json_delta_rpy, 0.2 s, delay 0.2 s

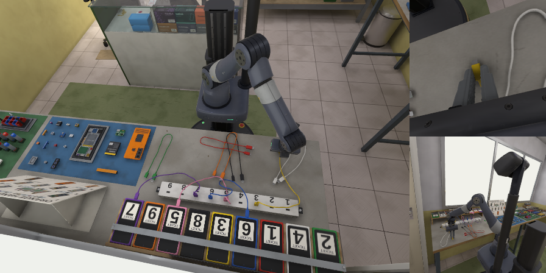R 377 330 14, -34 1 -94, 5 100 -1, 12. Base. Camera 891 130 908, -52 -14 -84, -14 99 -8

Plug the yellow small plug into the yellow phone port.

{"arm": {"position": {"x": 3.3, "y": -2.0, "z": 26.9}, "rotation": {"roll": -1.3, "pitch": -1.0, "yaw": -4.5}, "grip": 0.00}}
